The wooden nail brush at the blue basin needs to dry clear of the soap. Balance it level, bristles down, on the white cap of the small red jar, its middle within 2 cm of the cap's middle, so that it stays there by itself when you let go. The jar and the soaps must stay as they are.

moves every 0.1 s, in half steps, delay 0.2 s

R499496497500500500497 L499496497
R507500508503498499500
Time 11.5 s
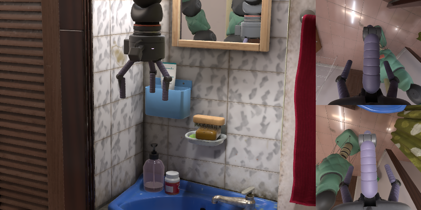C512 R495560548500600500596500529102e435467492 L345556587500600500596500529102e313476508

R519504527509494501495
R535512555515488502500
R551520580522482501500
R562524598525478501500 L499498497
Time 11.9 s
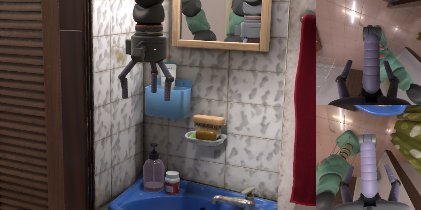C512 R498561552500600504595499532097e438468495 L345556587500600500596500529102e313476508

R568528606530476501496
R571528610530476501500
R571528610532476500500
R573526611532476500500
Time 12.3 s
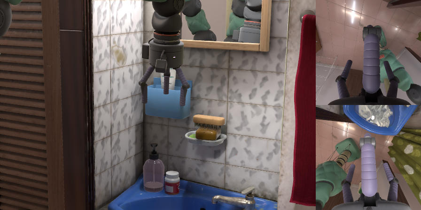C512 R509566569497598518590495544093e449474504 L345556587500600500596500529102e313476508

R571526610532476500497
R573526611532476500500
R572526612532476500500
R572526612532476500500
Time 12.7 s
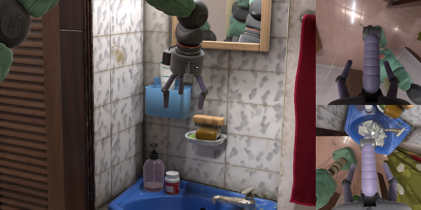C512 R521571588492594534583487554090e461485515 L345556587500600500596500529102e312476508

R570526611532476500497
R567524605530476501500
R561522595528478500500
R549516576523482500500
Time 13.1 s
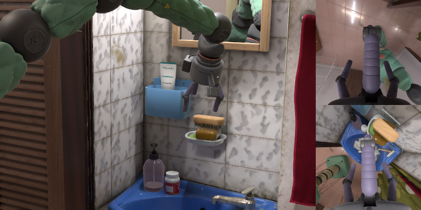C512 R533576607486587548575478563087e474503526 L345556587500600500596500529102e312476508

R534510554516488500500
R521504533512492500500
R511500518
hold
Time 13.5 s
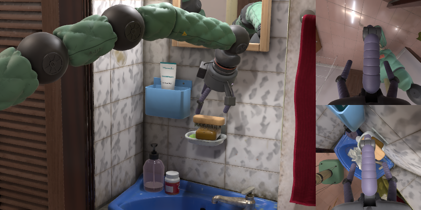C512 R540579618481582554569472567087e481521533 L346556587500600500596500529102e312476508

R499496502503500499500
hold
hold
hold
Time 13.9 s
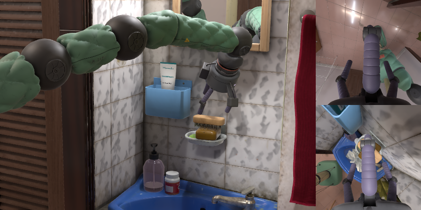C512 R541579620480580556569470566087e482523534 L345556587500600500596500529102e312476508

hold
hold
R497494494
R495492493
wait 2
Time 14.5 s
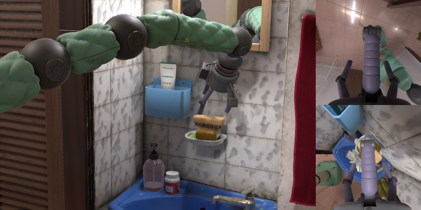C512 R541579619480580556569470566087e482523533 L345556587500600500596501529102e312476508

hold
hold
R494500510506500501500
R488506525513500505500
R481516542519500506500
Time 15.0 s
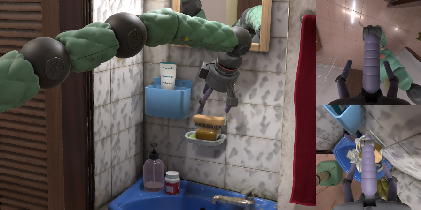C512 R541578619480580557569470566087e482522533 L345556587500600500596501529102e312476508

R479524548521500507500
R481528542516500504500
R486530529
R486520501504496500500
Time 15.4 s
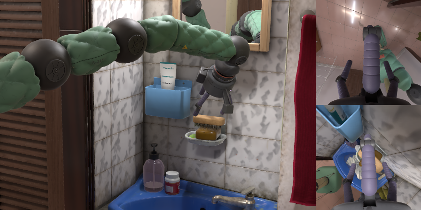C512 R538583627477573564570466563087e482526535 L345556587500600500596501529102e312476508

R486512476502492501500
R484506456500490500500
R485504450500488500490
R496506459500488500500
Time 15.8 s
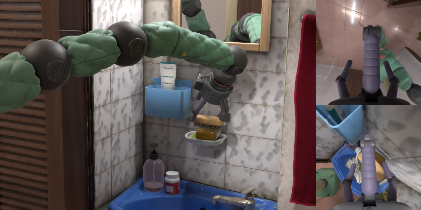C512 R536586626475572565568465565087e482526534 L345556587500600500596501529102e312476508

R512506468500488500485
R522508478500490500500
R522508485500494500483
R515504490500496500500
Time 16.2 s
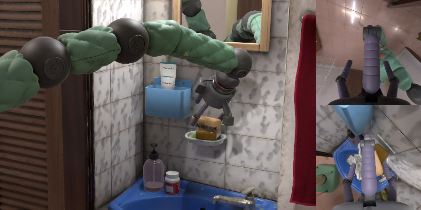C512 R537588620471572563563465569080e484527533 L345556587500600500596500529102e312476508

R509500492
hold
hold
hold
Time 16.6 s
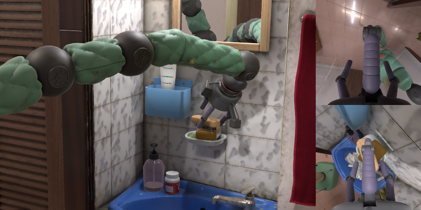C512 R539589619469572562562466570070e485532533 L345556587500600500596500529102e312476508

R498496496500500500460
R497496498500500500460
R497496498500500500460
hold
hold
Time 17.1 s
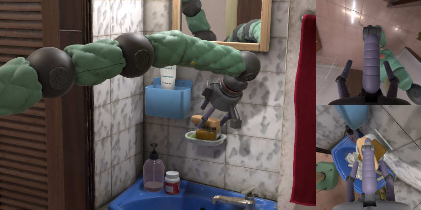C512 R540589619469572562562466570070e486533533 L345556587500600500596501529102e312476508

R498494496501500498462
hold
hold
hold
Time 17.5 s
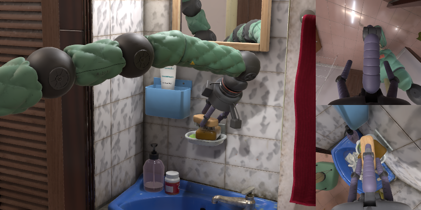C512 R540589619470572562562465570042e485533533 L345556587500600500596501529102e312476508

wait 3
R493476492
R488458489502504501500
R476456477502510501500
R461472464499516502500
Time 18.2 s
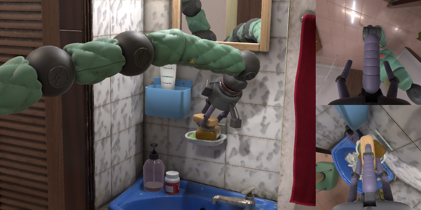C512 R539586619470572563562465570042e485529532 L346556587500600500596501529102e312476508

R446490453499522502500
R434500446500528500500
R420520450500532500500
R409540462500536500500
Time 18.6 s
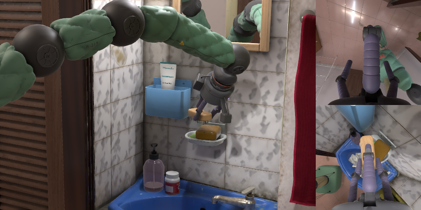C512 R532584613477571566570465562042e478510525 L345556587500600500596501529102e312476508

R404566482497536501500
R410582504497534501500
R426594524499532502500
R445602540502532501500
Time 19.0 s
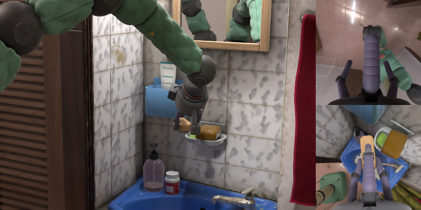C512 R515595610493572569583465544042e468498521 L345556587500600500596501529102e312476508

R470598545502532501500
R492586546503532499500
R505564540503526499500
R508542530503518499500
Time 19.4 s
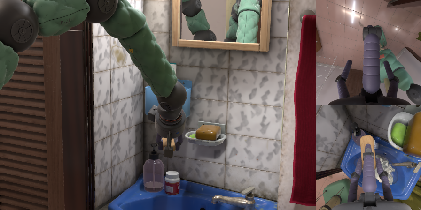C512 R510610617504571570589466530042e467505527 L346556587500600500596501529102e313476508

R506522517503512499500
R504510509
R502502504
hold
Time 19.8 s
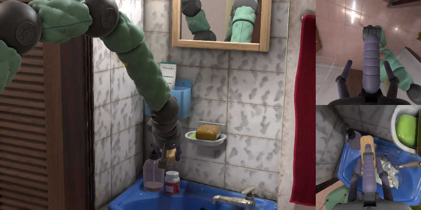C512 R512617621510570570591465522042e467511530 L345556587500600500596501529102e312476508

hold
hold
hold
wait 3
R498494499
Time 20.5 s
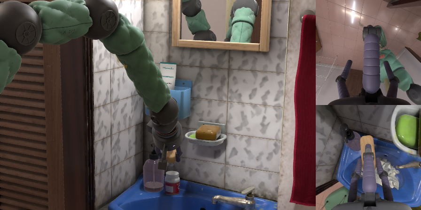C512 R512617622510570570591465522042e467512530 L345556587500600500596501529102e312476508

hold
hold
R499496497
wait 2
R502506513
R505518528500502500500
R506530545
R507538552
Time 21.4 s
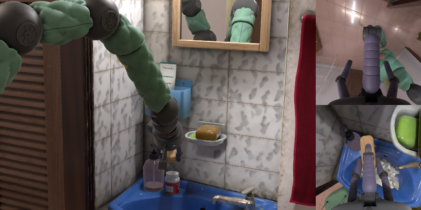C512 R513618624510570570591465522042e467514532 L345556587500600500596500529102e312476508

R508540551501502498500
R507540541
R503532527e511538529
R500524512e510526519
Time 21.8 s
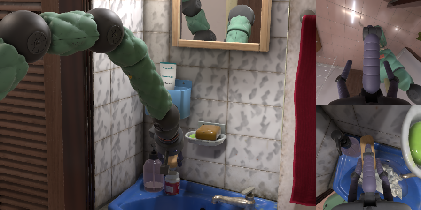C512 R514626632511571570591465521042e469522538 L345556587500600500596501529102e312476508

R498516503e508518514
R498508499e501516505
hold
hold
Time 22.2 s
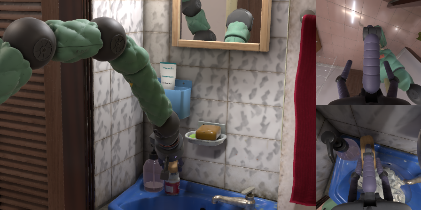C512 R514630634511570570591465520042e470525540 L345556587500600500596500529102e312476508

hold
hold
R498500496500500500511
hold
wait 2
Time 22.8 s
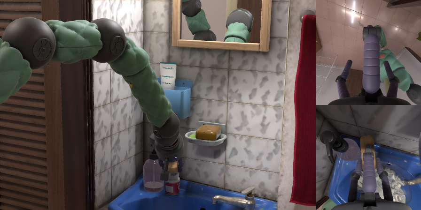C512 R514630634511570570591465520042e470526540 L345556587500600500596500529102e312476508

hold
hold
R497486489
R494472474
R492458454500500500510
